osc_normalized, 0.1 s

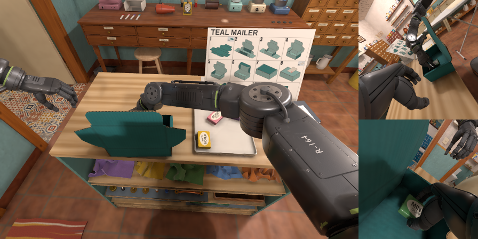R 490 170 864, -15 6 -99, 4 100 5, 41, tips 12 10 104, 20 63 105, 5 63 105, -9 36 47, -18 35 43. L 504 364 992, 4 -13 -99, -27 95 -14, 41, tips 13 -13 104, 18 -67 105, 4 -67 105, -11 -67 102, -23 -68 91. Base. Head 0 50. Camera 132 3 1375, 64 0 -77, 0 -100 0

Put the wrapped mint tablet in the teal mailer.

[-0.002, 0.001, -0.005, 0.000, 0.000, 0.000, 0.35, 0.000, 0.000, 0.000, 0.000, 0.000, 0.000, 0.000, 0.000, 0.000, 0.000, 0.000, 0.000, 0.000, 0.000, 0.000, 0.000, 0.000, 0.000, 0.000, 0.000, 0.000, -0.03, 0.000, 0.000, 0.000, 0.000, 0.000, 0.000, 0.000, 0.000, 0.000, 0.000, 0.000, 0.000, 0.000, 0.000, 0.000, 0.000, 0.000, 0.000, 0.000, 0.000]
